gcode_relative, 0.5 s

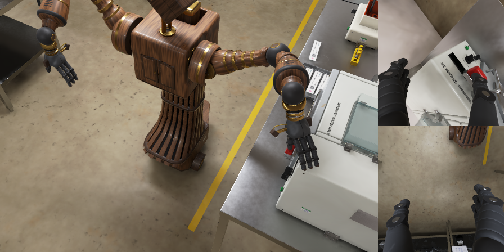R 434 -370 1060, 0 0 -100, 0 100 0, 126, tips 0 -75 145, 23 74 147, 0 74 147, -23 74 147. L 436 763 1236, 30 43 -85, -65 -56 -52, 126, tips 0 73 146, 23 -74 147, 0 -74 147, -23 -74 147. Camera 1211 707 2291, -53 -26 -81, -47 88 2

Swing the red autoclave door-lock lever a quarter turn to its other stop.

T2 G91 G1 X-0.9 Y-71.6 Z24.9
T2 M100 (thumb) 0.0 3.1 -1.3
